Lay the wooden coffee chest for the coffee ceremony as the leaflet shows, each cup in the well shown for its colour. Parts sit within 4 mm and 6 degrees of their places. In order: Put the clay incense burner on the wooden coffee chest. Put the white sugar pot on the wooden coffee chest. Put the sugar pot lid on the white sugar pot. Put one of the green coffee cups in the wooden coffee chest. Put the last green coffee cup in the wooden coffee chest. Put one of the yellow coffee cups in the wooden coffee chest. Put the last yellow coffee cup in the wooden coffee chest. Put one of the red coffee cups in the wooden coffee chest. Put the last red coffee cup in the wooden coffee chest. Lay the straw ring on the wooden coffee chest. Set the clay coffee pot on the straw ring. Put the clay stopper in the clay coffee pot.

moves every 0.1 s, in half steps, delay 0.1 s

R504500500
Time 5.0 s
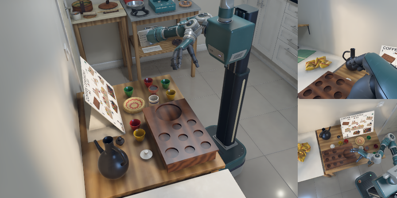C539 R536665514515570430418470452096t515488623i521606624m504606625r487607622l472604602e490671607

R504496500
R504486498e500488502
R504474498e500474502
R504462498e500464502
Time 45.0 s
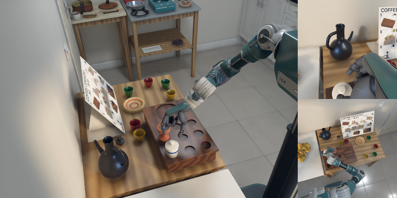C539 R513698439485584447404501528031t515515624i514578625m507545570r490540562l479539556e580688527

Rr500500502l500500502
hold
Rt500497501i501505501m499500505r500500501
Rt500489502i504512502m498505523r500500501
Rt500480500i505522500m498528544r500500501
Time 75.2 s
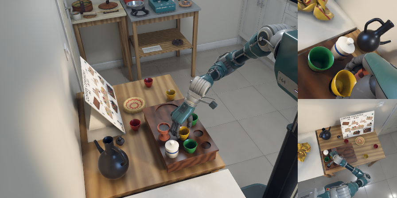C539 R525717458500600500417500444047t515514624i524576625m506575625r490543555l478542551e590684540

hold
hold
R502500498
hold
hold
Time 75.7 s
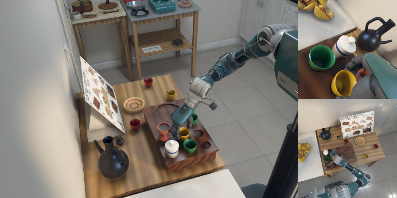C539 R525718458500600500417500444047t515514624i524576625m506575625r490543555l478542551e590684540

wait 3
R504500500
hold
hold
R502500498
Rt500509499i500495500m500496499
Rt500503500i500498500m500499500
R504498498t500499500i500501500m500501500
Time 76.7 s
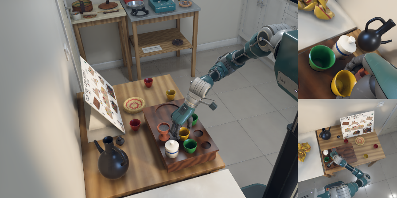C539 R525718458500600500417500444048t515513624i524577626m506575625r490543555l478542551e590684540

Rt500499500i500501500m500501500
R502498498t500498500i500502500m500502500
Rt500498500i500502500m500503500
R502496498t500494500i500506500m500507500r500499501l500499501
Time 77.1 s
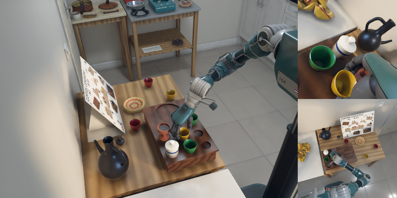C539 R525718458500600500417500444052t515511625i524579626m506578625r490543555l478542551e590684540

R502478500t500490500i500511500m500512500r500499502
R502456500t500486500i500515500m500516500r500498506l501498505
R500428500500502500500i500513500m500514500r500499504l501499504
R498408502r500498507l501498504
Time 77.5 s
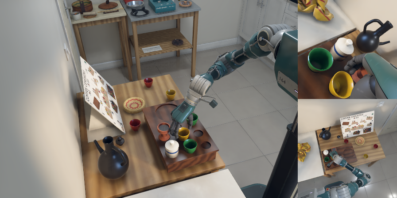C539 R525712459500600500417500444077t515500625i524592626m506591625r490542559l478540554e587682540

R494396508498506500500l501498503
R490392516498510500500r500499505l501499503
R484394528496516502500
R480404542494524502500
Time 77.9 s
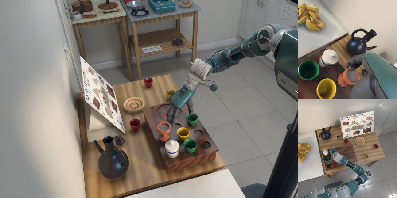C539 R523690461499600499414499449086t515496624i524597626m506597625r490540565l479538558e578676541

R479432554494532502500l500501501
R481458560492536502500
R483482564492538504500
R487496564492538504500l500500501
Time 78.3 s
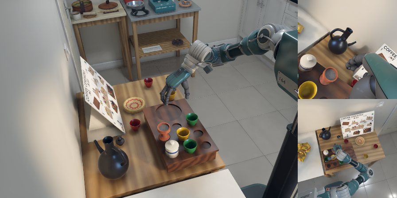C539 R518677473496600493404494471086t515496624i524597626m506597625r490540566l479539559e580672546

R489508564492538504500
R491514564492538504500
R493520564494538504500
R495524564494538504500
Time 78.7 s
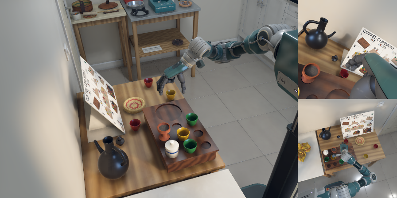C539 R515680489490599488401490503086t515496624i524597626m506597625r490540566l479539560e591673551

R497528564492538504500
R497532564492538504500
R499534564492538504500
R501536562492538504500
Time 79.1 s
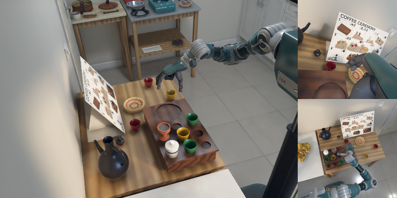C539 R514685501484598486404489527086t515496624i524597626m506597625r490540566l479539560e603678550

R503536562492538502500
R505538562494538502500e546520488
R505540564494538504500
R507540564492538504500
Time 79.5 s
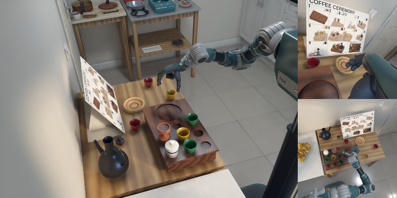C539 R514693515478596485416489553086t515496624i524597626m506597625r490540566l479539560e613684546

R509542564492538504500
R509542562492538504500
R511544562492538504500
R511544562494538504500
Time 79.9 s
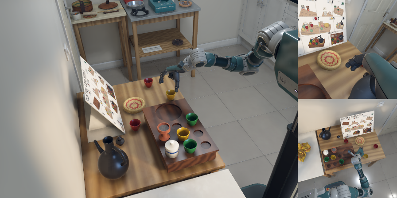C539 R515703531470594486437492577086t515496624i524597626m506597625r490540566l479539560e621689540

R515546562494538504500e524516476
R517546562492538504500
R519550564492538502500
R521550562492536502500
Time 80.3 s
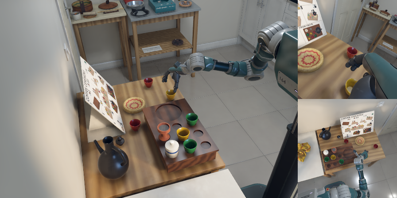C539 R518714545464593489461496592086t515496624i524597626m506597625r490540566l479539560e626693534

R523550556494534504500
R523550548494530504500
R516544532496522502500
R508536518498512500500e502504490
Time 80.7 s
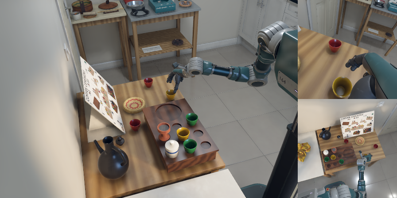C539 R522724555460591493482500598086t515496624i524597626m506597625r490540566l479539560e628697527

R504522506500506500500
hold
hold
hold
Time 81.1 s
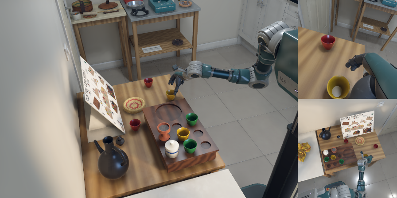C539 R522727557460591494484500599086t515496624i524597626m506597625r490540566l479539560e628697527

hold
hold
R500498498
hold
R500498500
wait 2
R496520496t500502500i500498500m500497500
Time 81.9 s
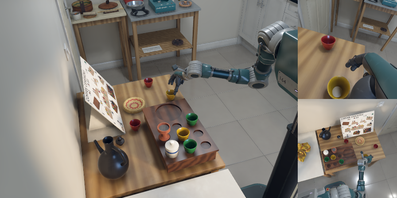C539 R522727557460591494484500599086t515496624i524597626m506597625r490540566l479539560e628697527

R492542494t500508500i500493500m500492500
R490548494t500511500i500489500m500488500
R492538496t500511500i500489500m500488500
R496522498t500510500i500489500m500488500
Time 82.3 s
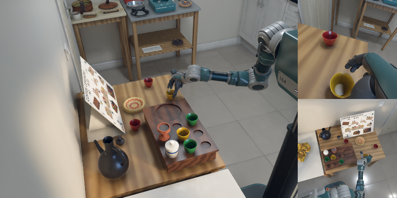C539 R520736556460591494484500599065t515506625i524586626m506586625r490540566l479539560e626698524

Rt500510500i500489500m500488500
R502498498t500510500i500494500m500495500
Rt500508500i500495500m500496500
Rt501500500i499498500m500499500
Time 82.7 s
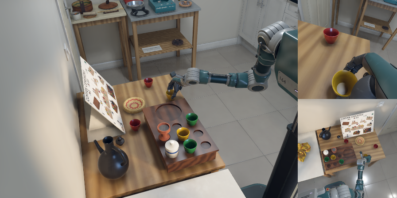C539 R519737556460591494484500599049t514514625i524578626m506578626r490540566l479539560e626699524

Rt501504499i499495499m500496499r500500498l500500498
Rt501509499i499494499m500494498r500500497l501500497
hold
R502496498t501513499i500493499m500494499r500500497l501501497e500496510
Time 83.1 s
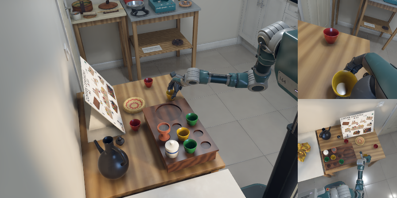C539 R519737556460591494484500599048t515513625i524577625m506576625r490540564l479539557e626699524

R502484498r500500497
R502468498l500500498
R500448494m500494499r500500497l500500498
R498434488500498500500
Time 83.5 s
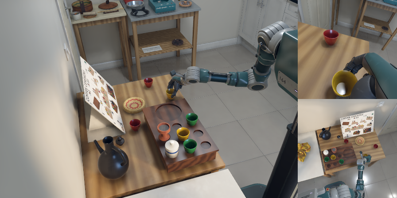C539 R519730556460591494484500599047t515514625i524576625m506575625r491540561l479539555e626698525

R494420472500496500500r500500497l500501498e484494518
R494414454500494500500e478494516
R493420434500492500500e474498506
R497432416500490500500r499501498l500501498e474502498
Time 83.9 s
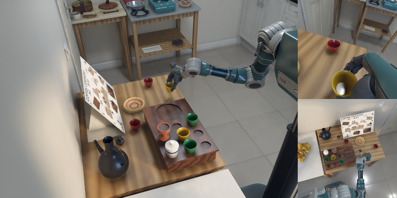C539 R518716549460591493481500598047t515514625i524576625m506575625r491540558l479540553e622697528

R501444406500488500500
R505456400500486500500
R511466398500486500500r500502499l500501499
R515472396498486500500e482510480
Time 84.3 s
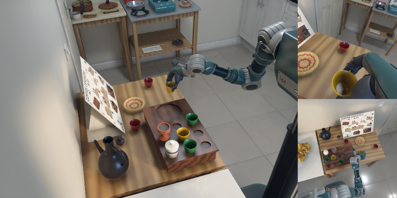C539 R519704526461591489472499596047t515514625i524576625m506575625r490541556l478541551e617699524

R519478394498486500500e484510480
R521482394500484500500e484510476
R525484394500484500500e486512470
R529486396500486500500e486512466
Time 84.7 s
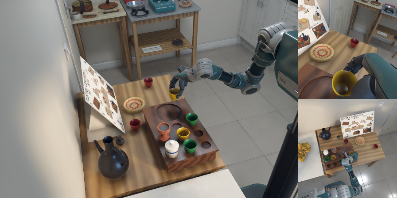C539 R522700506462591486463499593047t515514625i524576625m506575625r490542556l478542551e614701519

R531488396498486498500e488512464
R533492396498484498500e492512456
R537496398500484500500e509520432
R541498398500486500500
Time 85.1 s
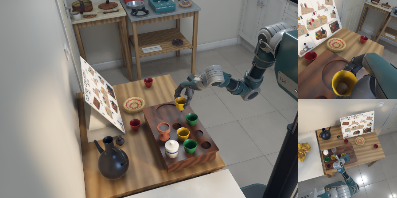C539 R530698482464591481452499588047t515514625i524576625m506575625r490542556l478542551e613705508

R545500400498486500500
R547502401498486500500
R551510405500486500500e520504466
R553518409500486500500e526502474
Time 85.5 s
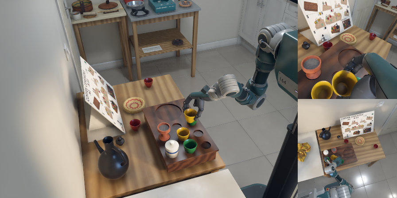C539 R539699460466591477443499582047t515514625i524576625m506575625r490542556l478542551e616707497

R551532423500488500500e536500486
R547542439498490500500e540500498
R538548460e538498512
R526548478500496500500
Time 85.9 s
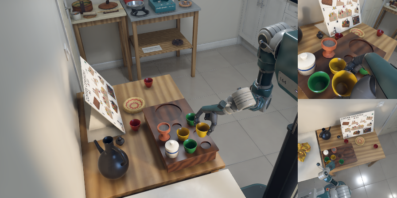C539 R549708447468591475438500578047t515514625i524576625m506575625r490542556l478542551e624707496

R514542490e516496522
R506532496e500496524
R502518498e496498516
hold
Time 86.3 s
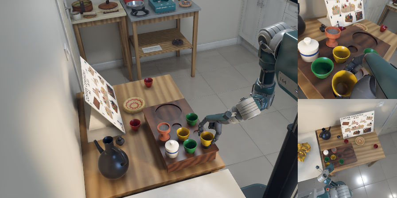C539 R550714446468591475437499578047t515514625i524576625m506575625r490542556l478542551e625706500

hold
hold
R502500498500500498500
R502502500500500496500
R500506500500500496500
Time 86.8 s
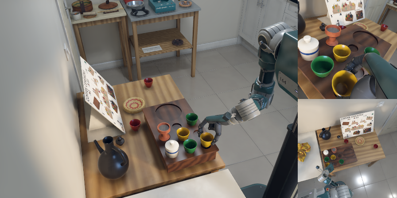C539 R550715446469592475437500578047t515514625i524576625m506575625r490542556l478542551e625706500

R500508498
R502508498
R502508498
R502508500
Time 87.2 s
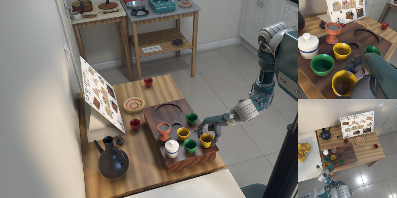C539 R550717446470592475437501578047t515514625i524576625m506575625r490542556l478542551e626706500

R502508500
R502506498
Rt500512498
hold
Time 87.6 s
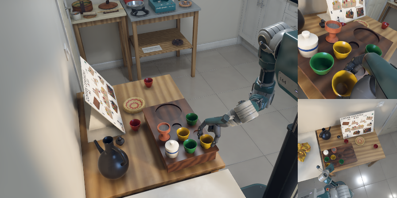C539 R550718446470592475437501578047t515514625i524576625m506575625r490542556l478542551e626706500

hold
Rt500506500i499497500m500497500
R502496498t501500500i500501500m500499500
Rt501499500m500501500
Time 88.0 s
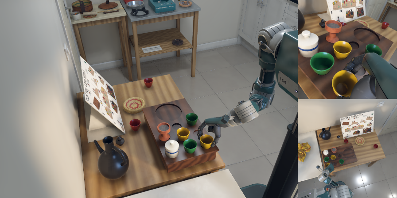C539 R550718446470592475437501578048t514513624i524577626m506576626r490542556l478542551e626706500

Rt501499500i500502500m500502500
Rt500498500i500502500m500503500
R502498500t500497500i500503500m500503500
R500484504t500492500i500509500m500510500r500500503l500498503
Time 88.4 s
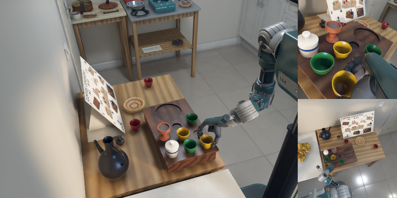C539 R550718446470592474437501578054t515510624i524579625m506578626r490542556l478542551e626706500

R494468508500498498500t500488500i500514500m500514500r500499504
R474456520502496498500t500486500i500516500m500517500r500498507l501498506
R452452535506492496500l500500504e442502505
R430456545508490496500t500497500r500500504l500500502e424498515
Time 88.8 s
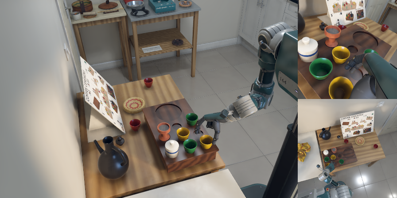C539 R545710451473593475435501576085t515496624i524596626m506596626r490540562l478540556e619706500

R419466551508488494500r500500502l500500502e422494519
R413474553508488494500r500500502e424490523
R413478553508486494500r500500502
R413482553510486496500r500500502l500500502
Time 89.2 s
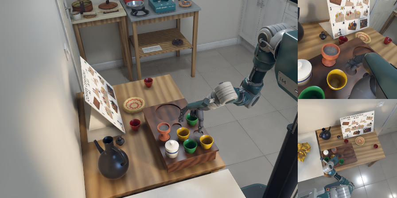C539 R529704461479595478429500570086t515496625i524597626m506597626r490541565l478540558e603704504

R413484553510488496500
R411486553508488494500
R411488553508488494500l501499501
R411492553508488496500e440468533
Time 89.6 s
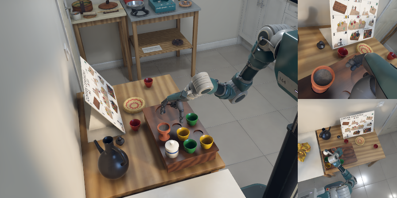C539 R507701474486598483422500562086t515496625i524597626m506597626r490541566l478540560e589700509

R411496553508486496500
R411502553510486496500
R413508551510488496500
R415518549508488496500
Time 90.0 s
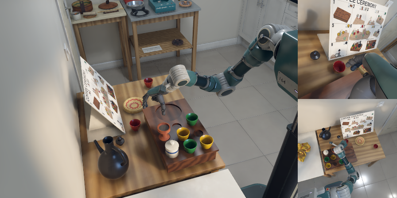C539 R488702486492599488416500554086t515496625i524597626m506597626r490541566l479539560e577692515

R417532547508488496500
R428554541508490496500
R442572533506492498500
R464580518504494500500
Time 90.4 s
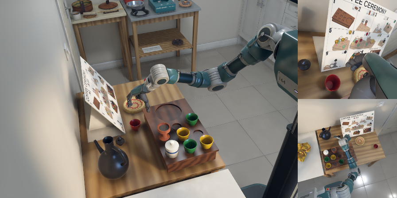C539 R472712496497600493412501547086t515496625i524597626m506597626r490541566l479539560e570688516

R484578506
R498566500
R502548498
R502524496
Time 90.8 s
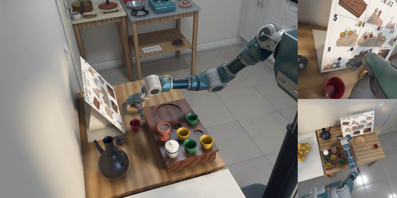C539 R469725497497600493411501546086t515496625i524597626m506597626r490541566l479539560e572689514

hold
R504500498
hold
hold
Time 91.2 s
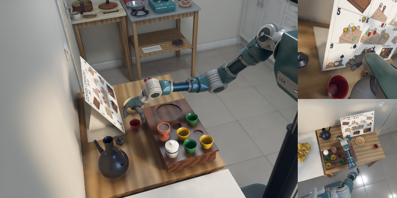C539 R469727497497600493411500546086t515496625i524597626m506597626r490541566l479539560e572690514

hold
hold
R504498500
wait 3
R504520496t500505500i499495500m500495500
R502542496t500511500i499489500m500490500
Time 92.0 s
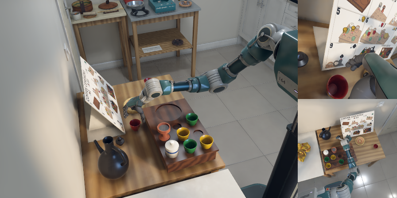C539 R469730497497600494411500546081t515499625i524595626m506595626r490541566l479539560e573690514

R502548496t500511500i500489500m500489500
R502538498t500510500i500489500m500489500
R504522498t500510500i500489500m500488500
Rt500510500i500489500m500488500
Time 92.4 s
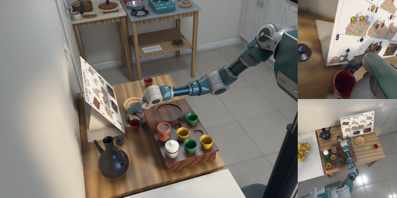C539 R469737497497600493411500546057t515510625i524582626m506582626r490541566l479539560e574691512

Rt500509500i500495500m500494500
Rt500499500i500499500m500499500
Rt501503499i500498499m500499498r500500499l500500499
Rt501508499i499495499m500496498r500500497l500500497
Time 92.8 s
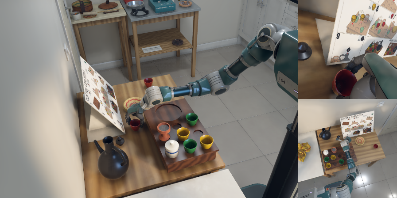C539 R469737497497600494411500546050t515513625i524578626m506577626r490541566l479539560e574691512

Rt501511498m500495498l501500497
Rt501510499r500500497
R502494498t501512499i500493500m500494500r500500497l501501497
R502482498t500511499m500494499e492494508
